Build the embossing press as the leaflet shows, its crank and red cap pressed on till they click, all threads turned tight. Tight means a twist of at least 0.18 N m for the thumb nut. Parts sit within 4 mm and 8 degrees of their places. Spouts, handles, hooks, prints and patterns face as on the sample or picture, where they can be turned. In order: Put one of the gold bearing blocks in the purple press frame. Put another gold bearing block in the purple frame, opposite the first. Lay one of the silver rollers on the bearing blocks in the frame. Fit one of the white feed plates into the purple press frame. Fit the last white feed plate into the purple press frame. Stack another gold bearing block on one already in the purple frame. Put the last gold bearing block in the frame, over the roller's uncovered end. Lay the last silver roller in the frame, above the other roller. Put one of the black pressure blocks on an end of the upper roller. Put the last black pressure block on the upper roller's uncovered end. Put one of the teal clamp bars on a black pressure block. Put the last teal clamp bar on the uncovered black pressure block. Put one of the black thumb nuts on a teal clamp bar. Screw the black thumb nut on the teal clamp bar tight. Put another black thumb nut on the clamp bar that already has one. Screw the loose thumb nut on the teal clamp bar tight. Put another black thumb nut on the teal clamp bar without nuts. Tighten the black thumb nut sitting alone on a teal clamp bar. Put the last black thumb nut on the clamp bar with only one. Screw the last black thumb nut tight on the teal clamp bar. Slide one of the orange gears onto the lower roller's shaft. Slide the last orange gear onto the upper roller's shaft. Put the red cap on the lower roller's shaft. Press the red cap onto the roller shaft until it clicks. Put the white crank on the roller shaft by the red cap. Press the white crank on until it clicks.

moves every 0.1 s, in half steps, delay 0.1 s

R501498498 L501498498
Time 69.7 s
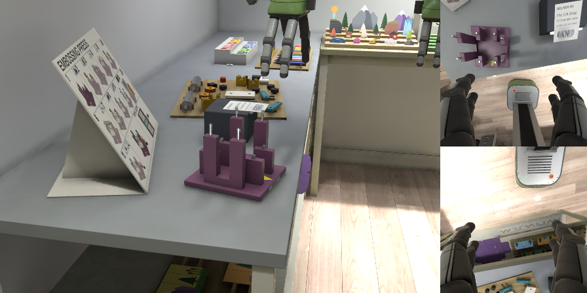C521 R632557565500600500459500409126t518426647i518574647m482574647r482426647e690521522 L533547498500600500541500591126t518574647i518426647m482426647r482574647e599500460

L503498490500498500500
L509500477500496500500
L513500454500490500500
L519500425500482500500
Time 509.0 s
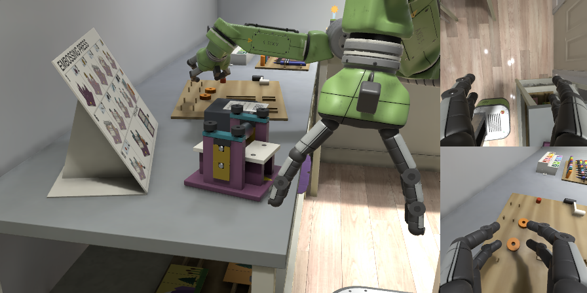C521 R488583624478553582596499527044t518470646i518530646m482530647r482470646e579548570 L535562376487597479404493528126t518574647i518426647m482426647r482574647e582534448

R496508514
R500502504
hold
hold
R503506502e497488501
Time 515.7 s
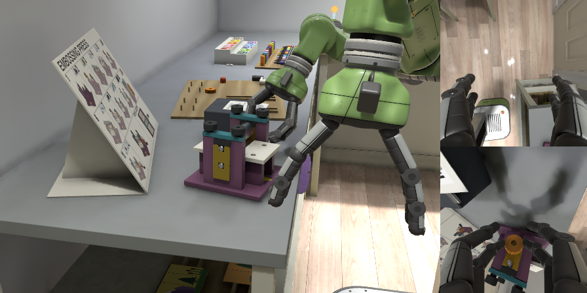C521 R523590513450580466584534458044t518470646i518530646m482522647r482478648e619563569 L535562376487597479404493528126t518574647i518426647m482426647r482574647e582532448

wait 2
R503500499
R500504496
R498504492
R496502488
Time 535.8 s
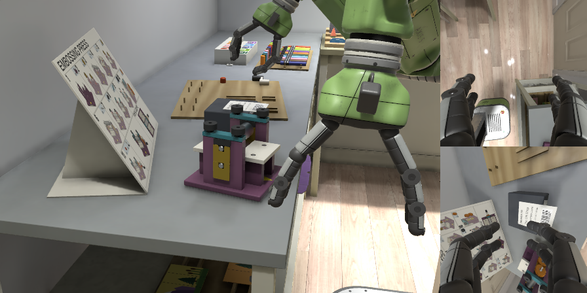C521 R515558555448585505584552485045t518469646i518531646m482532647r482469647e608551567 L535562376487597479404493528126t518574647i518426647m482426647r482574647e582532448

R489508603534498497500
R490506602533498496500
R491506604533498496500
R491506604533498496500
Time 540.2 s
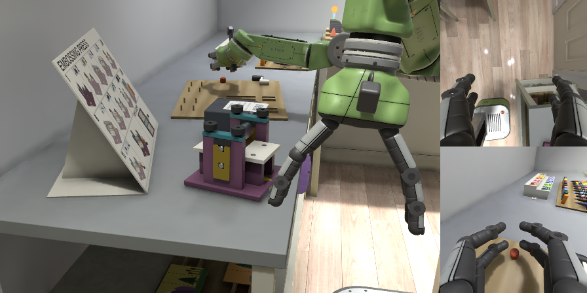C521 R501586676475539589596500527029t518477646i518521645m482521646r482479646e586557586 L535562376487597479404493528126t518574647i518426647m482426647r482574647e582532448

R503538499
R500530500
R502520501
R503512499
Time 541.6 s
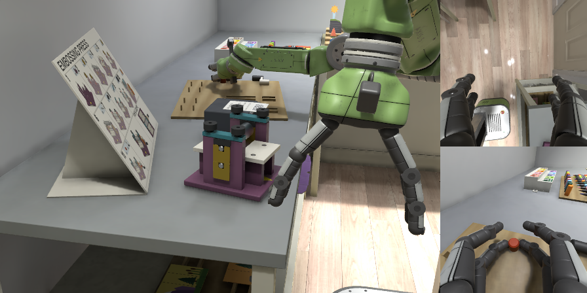C521 R502595676475539589596500527032t518476646i518524646m482517647r482483647e585558586 L535562376487597479404493528126t518574647i518426647m482426647r482574647e582532448

Rm500493499r500508499
Rm500491498r500509498
Rm500490496r500510497
Rm500489495r500510496
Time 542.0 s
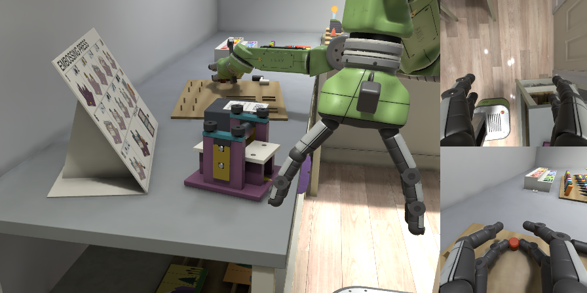C521 R502595676475539589596500527032t518476646i518524646m482516648r482484648e585558586 L535562376487597479404493528126t518574647i518426647m482426647r482574647e582532448

hold
hold
R502484501
R503466499
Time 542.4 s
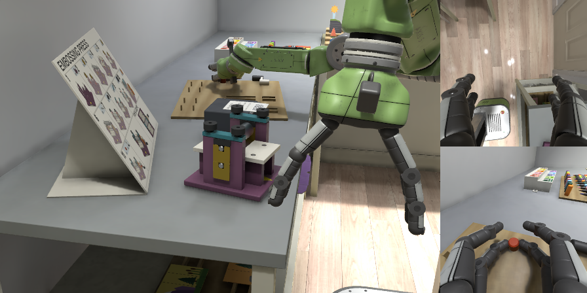C521 R502593676475539589596500527032t518476646i518524646m482515647r482484648e585558586 L535562376487597479404493528126t518574647i518426647m482426647r482574647e582532448

R504444489496500502500
R507432474493500503500
R509430450489498507500
R514438427481498512500
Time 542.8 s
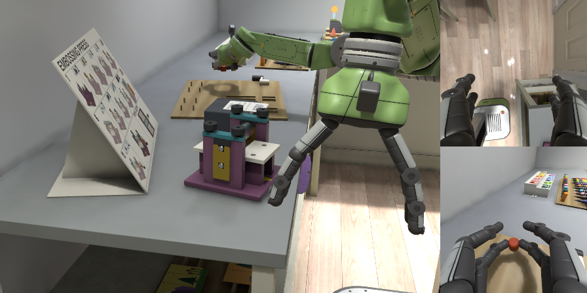C521 R502580670473543586596504528032t518476646i518524646m482515647r482484648e589557583 L535562376487597479404493528126t518574647i518426647m482426647r482574647e582532448

R515444413477498512500
R517448410477498512500
R517450405476500513500
R516454404474500512500
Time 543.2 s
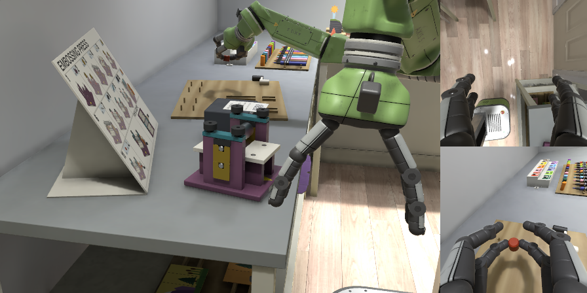C521 R506569650467554577594518527032t518476646i518524646m482515647r482484648e597555577 L535562376487597479404493528126t518574647i518426647m482426647r482574647e582532448

R517464403472500511500
R518476401471500513500
R518484396469502512500
R519490395469502509500
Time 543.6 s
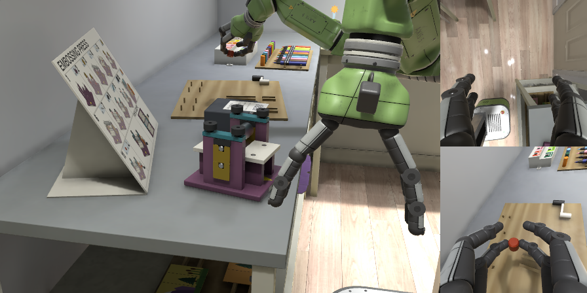C521 R509563627461566565592532522032t518476646i518524646m482515647r482484648e602553573 L535562376487597479404493528126t518574647i518426647m482426647r482574647e582532448

R518494396469502509500
R518496396469504509500
R519496395469504509500
R517494394467504508500
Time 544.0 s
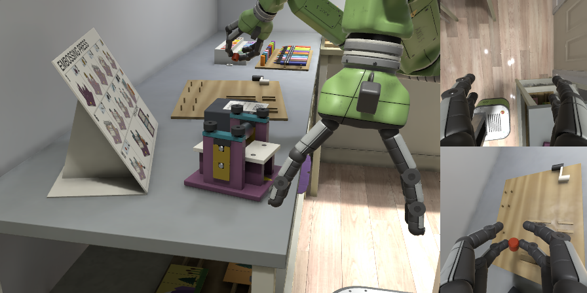C521 R513562600457577547589544511032t518476646i518524646m482515647r482484648e607552570 L535562376487597479404493528126t518574647i518426647m482426647r482574647e582532448

R519494395467504508500
R519494395468504506500
R518496396466504505500
R518496396467504504500
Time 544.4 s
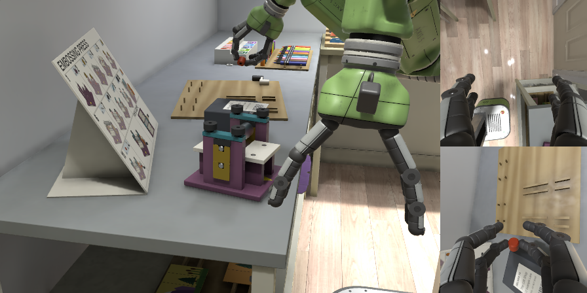C521 R517560577454583530587550497032t518476646i518524646m482515647r482484648e609551568 L535562376487597479404493528126t518574647i518426647m482426647r482574647e582532448

R519496395467504504500
R519496395467506504500
R518494396467506501500
R516496395467504501500
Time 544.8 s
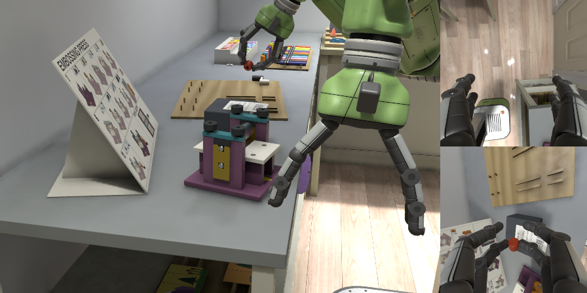C521 R520559556453587514586549484032t518476646i518524646m482515647r482484648e609550566 L535562376487597479404493528126t518574647i518426647m482426647r482574647e582532448

R516496395467504501500
R517496394466506498500
R517498394466506498500
R518504396467506497500
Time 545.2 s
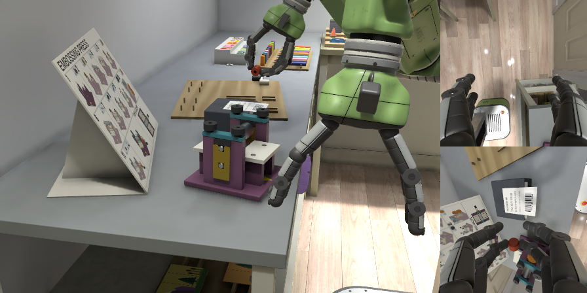C521 R524558532453588495585544469032t518476646i518524646m482515647r482484648e606552563 L535562376487597479404493528126t518574647i518426647m482426647r482574647e582532448

R517512405470504496500
R515520418473504498500
R510534445482502499500
R506546471489502498500
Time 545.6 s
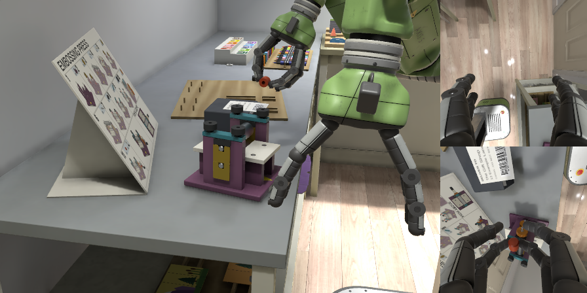C521 R526563514454587480585536460032t518476646i518524646m482515647r482484648e605557560 L535562376487597479404493528126t518574647i518426647m482426647r482574647e582532448

R503554490
R503556499
R503556502
R503552502
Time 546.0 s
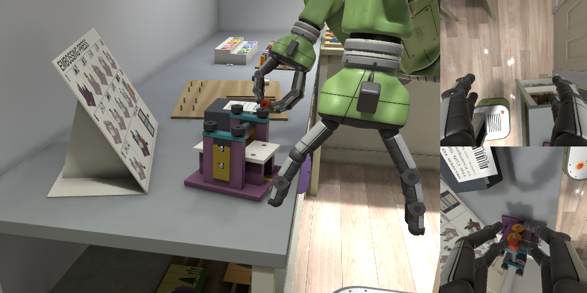C521 R527575513455587479584534459032t518476646i518524646m482515647r482484648e609562562 L535562376487597479404493528126t518574647i518426647m482426647r482574647e582532448

R502540501
R502524501
R502510504
hold
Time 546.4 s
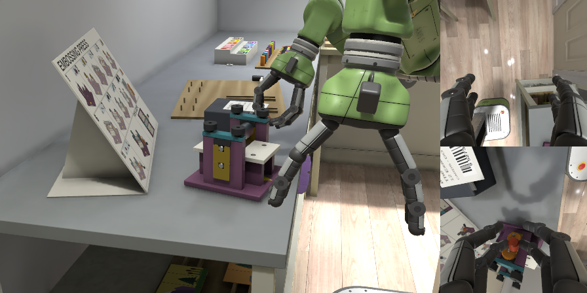C521 R527581513455587479584534459032t518476646i518524646m482515647r482484648e611564564 L535562376487597479404493528126t518574647i518426647m482426647r482574647e582532448

R502500501
hold
R502500501
R501504503
R498510503
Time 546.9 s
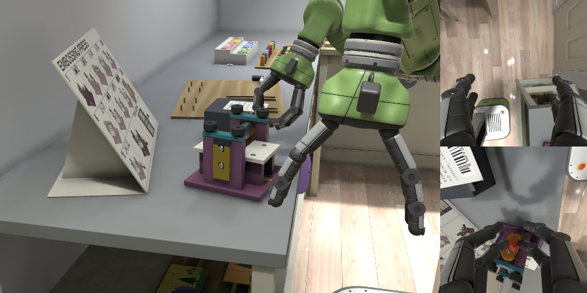C521 R527582513455587479584534459032t518476646i518524646m482515647r482484648e611564564 L535562376487597479404493528126t518574647i518426647m482426647r482574647e582532448

R493520503
R491528504
R491528504499500502500
R491524504
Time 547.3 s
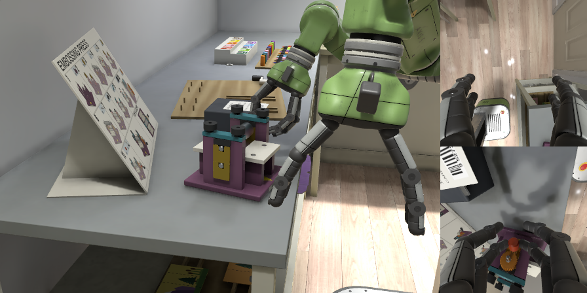C521 R524588513455587479584534459032t518476646i518524646m482515647r482484648e612566565 L535562376487597479404493528126t518574647i518426647m482426647r482574647e582532448

R492516498
R494510491
R496504488
R496500488
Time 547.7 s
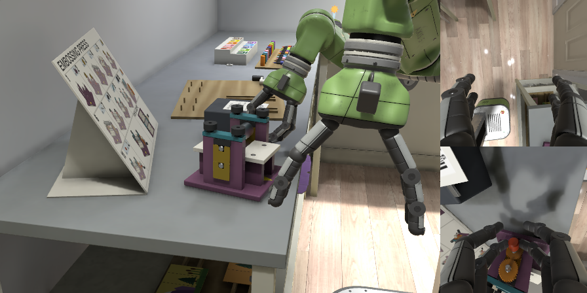C521 R522590511454586479584535459032t518476646i518524646m482515647r482484648e611566564 L535562376487597479404493528126t518574647i518426647m482426647r482574647e582532448

R496498491
R499498495
hold
hold
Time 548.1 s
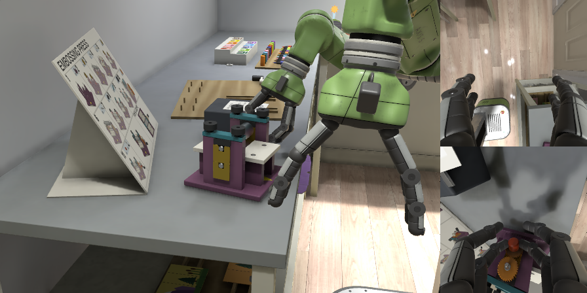C521 R522590510454586479584535459032t518476646i518524646m482515647r482484648e609566563 L535562376487597479404493528126t518574647i518426647m482426647r482574647e582532448

hold
hold
R501500498
R499500495
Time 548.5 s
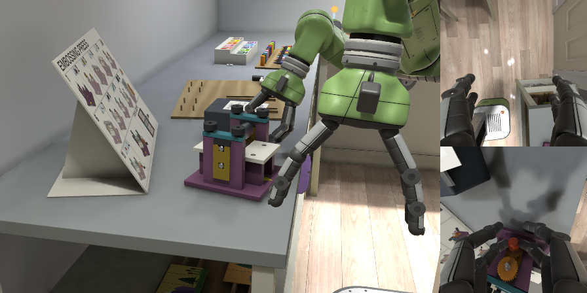C521 R521590510454586479584535459032t518476646i518524646m482515647r482484648e609566563 L535562376487597479404493528126t518574647i518426647m482426647r482574647e582532448

R499498495
R498498496
hold
hold
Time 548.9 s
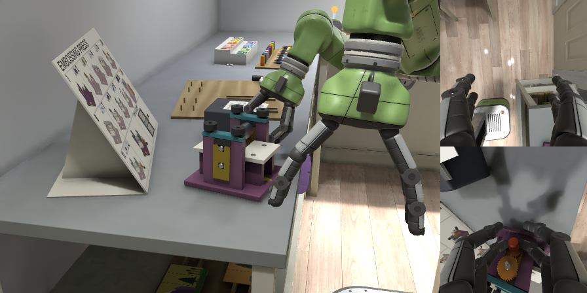C521 R521590509454586479584535459032t518476646i518524646m482515647r482484647e608566562 L535562376487597479404493528126t518574647i518426647m482426647r482574647e582532448

R503500499
hold
Rt500502500i500499500m500507500r500493500
Rm500510500r500490500
Rm500510499r500490499
Rm500507500
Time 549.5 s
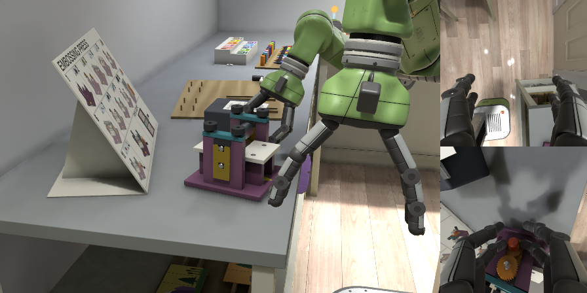C521 R521590508454586479584535459030t518477646i518523646m482523646r482477647e608566562 L535562376487597479404493528126t518574647i518426647m482426647r482574647e582532448

Rm500501500r500499499
Rr500502500
Rm500498500
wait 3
R503498507
R506498513
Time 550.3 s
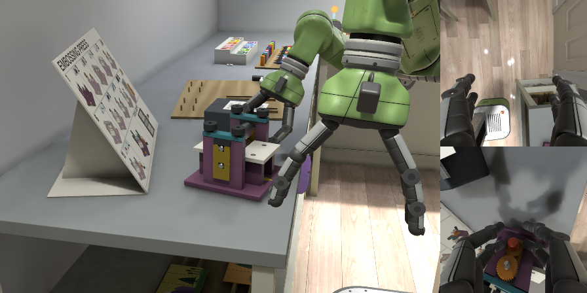C521 R521590508454586479584535459029t518478646i518523646m482524646r482477647e609566562 L535562376487597479404493528126t518574647i518426647m482426647r482574647e582532448

R510498518
R513498522
R511498521500502500500
R508498514
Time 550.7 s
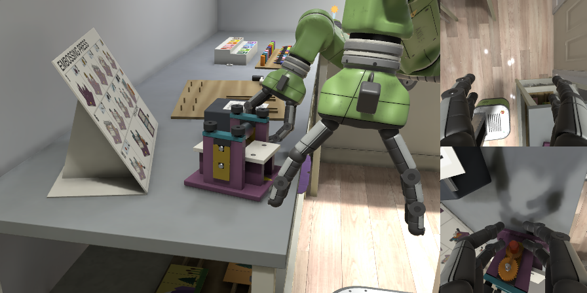C521 R523590512454586479584534459029t518478646i518523646m482524646r482477647e611566564 L535562376487597479404493528126t518574647i518426647m482426647r482574647e582532448

R505498508
hold
hold
hold
R502492501e502486501 L502490501e499494497
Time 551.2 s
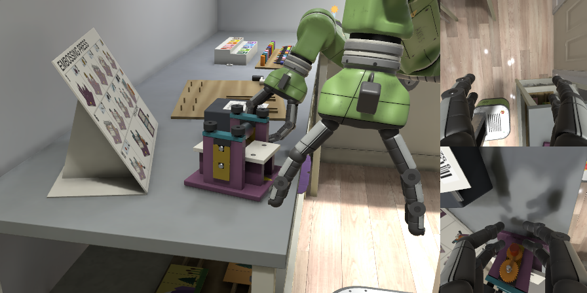C521 R523590514454586479584534458029t518478646i518523646m482524646r482477647e612566565 L535562376487597479404493528126t518574647i518426647m482426647r482574647e582532448

R502478501e502474501 L502478501e500480500
R502464501e500464500 L503464502e500464500
R502454501e500456500 L503454502e500454500
R503444502e498450499 L503444502e498448499
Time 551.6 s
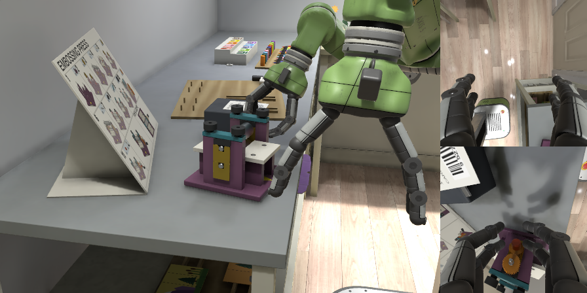C521 R523584514454586479584534458029t518478646i518523646m482524646r482477647e612559565 L535556376487597479404493528126t518574647i518426647m482426647r482574647e582525448

R503442502e497450498 L503442502e499448497
R502446501e497452498 L502444501e499450497
R502452501e498454499 L502450501e498454499
R502454501e500456500 L501454503e500456500
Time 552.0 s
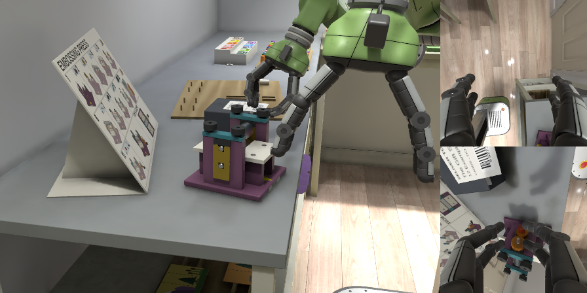C521 R523572514454586479584534458029t518478646i518523646m482524646r482477647e612548565 L535544376487597479404493528126t518574647i518426647m482426647r482574647e582514448

R502456501e500456500 L502456504e500456500
R502458501e500456500 L503458502e500458500
R502456501e500456500 L502456501e500456500
R503462502e502458501 L502460501e500458500
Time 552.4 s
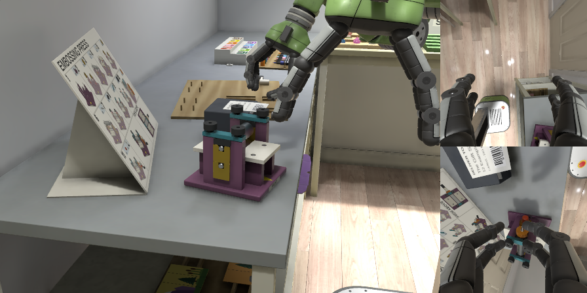C521 R523563514454586479584534458029t518478646i518523646m482524646r482477647e612538565 L535535376487597479404493528126t518574647i518426647m482426647r482574647e582505448

R503472502e503464502 L503470502e502468501
Re502480501 L503486502
R502496501
hold
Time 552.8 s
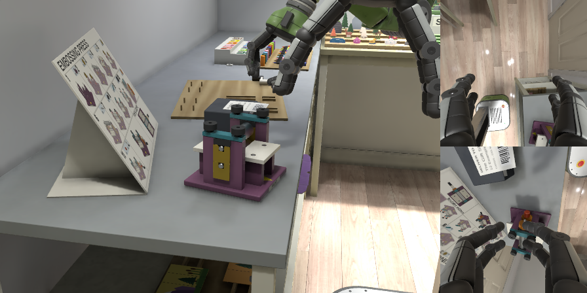C521 R523558514454586479584534458029t518478646i518523646m482524646r482477647e612534565 L535530376487597479404493528126t518574647i518426647m482426647r482574647e582500448

hold
hold
R502506504t500501500i500499500m500499500r500502500 L497500512501500498500t500498500i500502500m500502500r500498500
R502518504503500499500t500504500i500496500m500496500r500505500e503500502 L491506527504502498500t500493500i500507500m500507500r500493500e495514504
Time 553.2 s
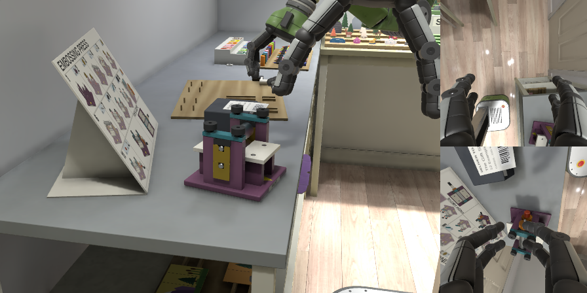C521 R523559514454586479584535458028t518478646i518522646m482523646r482478647e612534565 L534531378488597480404494528126t518573647i518427647m482427647r482573647e582500449

R505536503504502498500t500504500e502504501 L481516551508504495500t500488500i500512500m500512500r500488500
R505548503507502497500t500504500i500496500m500496500r500505500 L469526570511504493500t500489500i500511500m500511500r500489500
R502558504507502497500t500504500i500496500m500496500r500505500e502502501 L462532582514504492500t500491500i500511500m500511500r500489500e487524518
R502560504507502497500t500504500i500496500m500496500r500505500 L461532588515506490500t500494500i500511500m500511500r500489500
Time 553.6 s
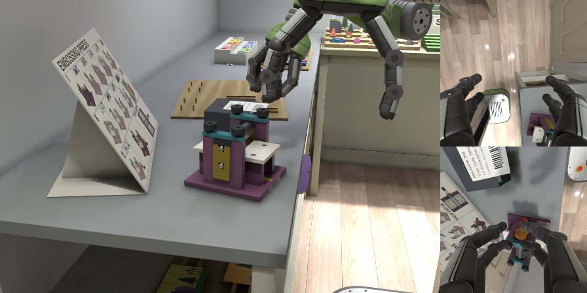C521 R524569514456588484584534459019t518483646i518518646m482519646r482483647e613534565 L528536391491599487405496530104t518560647i518440647m482440647r482560647e580505452

R505562503507502497500t500504500i500496500m500496500r500505500 L460534590517506491500t500496500i500511500m500511500r500489500
R505560503507502497500t500504500i500496500m500496500r500505500 L460534590517506491500t500495500i500511500m500511500r500489500
R505558503507502497500t500504500i500496500m500496500r500505500 L461534588516506493500t500493500i500511500m500511500r500489500
R503552502507502497500t500504500i500496500m500496500r500505500 L461532588516506493500t500492500i500511500m500511500r500489500
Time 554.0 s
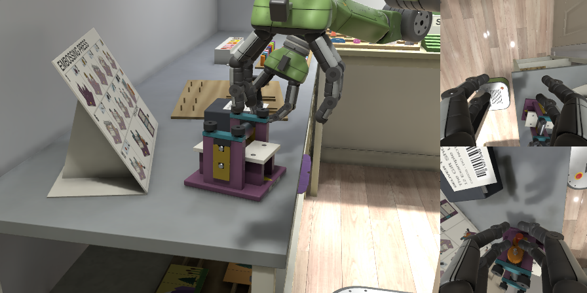C521 R524583515458590489585534459010t518488646i518514646m482514646r482489647e613536565 L519544411498600499406498534084t518553647i518453647m482453647r482547647e578506457

R503540502505502499500t500504500i500496500m500496500r500505500 L461534591517506491500t500491500i500512500m500512500r500488500
R503524502503502499500t500504500i500496500m500496500r500505500 L460532590516506493500t500491500i500512500m500512500r500488500
R503512502t500504500i500496500m500496500r500505500 L460534590516504493500t500491500i500512500m500512500r500488500e479500511
R503502502t500504500i500496500m500496500e500502500 L461532588516504493500t500492500i500505500m500505500r500495500e477492512
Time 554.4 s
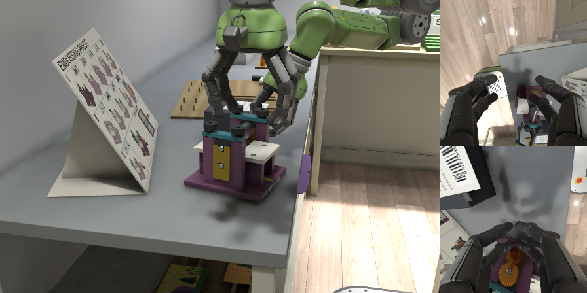C521 R524589515459591492585534459000t518493646i518509646m482510646r482494647e613536565 L510552431505599510408501538059t518542647i518467647m482467647r482533647e573507459

Ri500495500m500496500e500504500 L461532588518506494500t500489500i500505500m500505500r500495500e473496510
Rm500495500 L461534588518506494500t500488500
Rt500505498i500493497m500493497r500508496 L463534585515504495500t500493499i500514497m500514497r500486497
Ri500494497m500494497r500507497 L466540575514504497500t500498500i500502500m500502500r500498500
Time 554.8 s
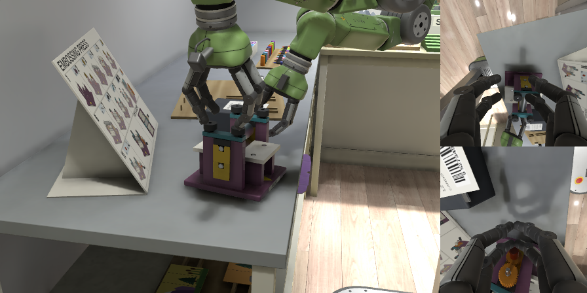C521 R524589515459591492584534459000t518494647i518507647m482507647r482495647e613537565 L501559450511597521409501542040t518529647i518474647m482474647r482526647e566508462

L476546551510504499500t500495499i500504499m500504499r500496499
L487554529507502500500t500498500i500495501m500495501r500505501
L497560512
L502564504
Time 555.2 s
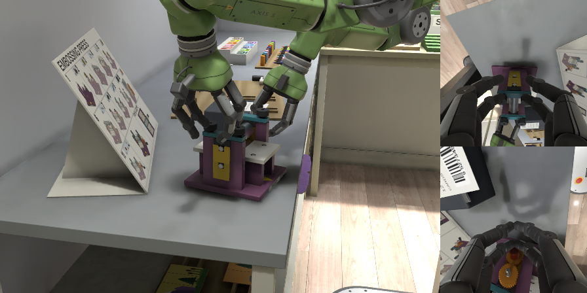C521 R524589515459591492584534459000t518495647i518507647m482508647r482495647e613537565 L497573458514595527410501544037t518527646i518474646m482474646r482526646e563514463

Rt500504498m500495498r500505497 L502564501
Ri500495498 L502560501
L503544499
Rt500503499m500496498r500505498 L503528499
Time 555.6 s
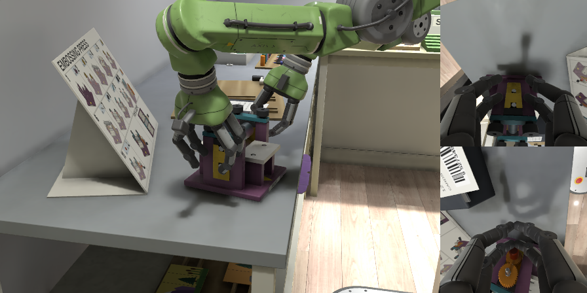C521 R524589515459591492584534459000t518495646i518507647m482508646r482495646e613537565 L497585458513595527410500544038t518527646i518473647m482473647r482527647e563520463

L503512502
hold
Rt500503498
Ri500496498 L502498501
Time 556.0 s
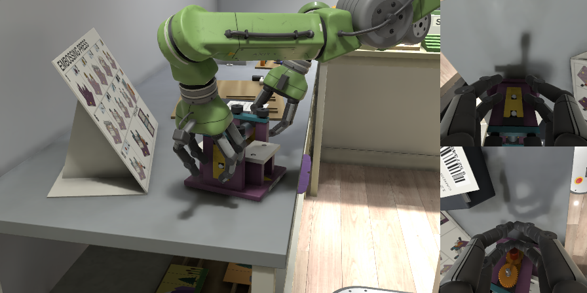C521 R524589515459591492584534459000t518495647i518507647m482508646r482495647e613537565 L497586458513596527410500544038t518527646i518473647m482473647r482527647e563520463

hold
R501498498 L504498505
R499498495 L506498509
R496498491m500496498 L509498512
R496498488r500504498 L510498515
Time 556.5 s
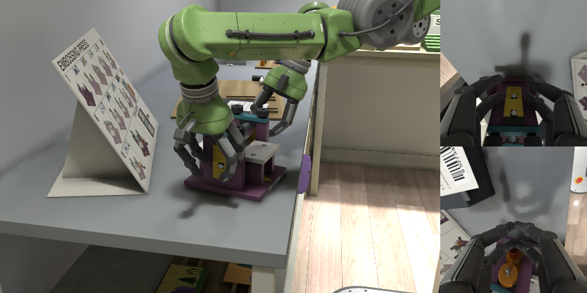C521 R524589514459591492584534459000t518495646i518507647m482508646r482495647e612537564 L498586459513596527410500544038t518527646i518473647m482473647r482527647e564521463

R497498489 L508498514
R497500489 L505498510
R496500491t500502499 L506498509
R496498491 L505498510
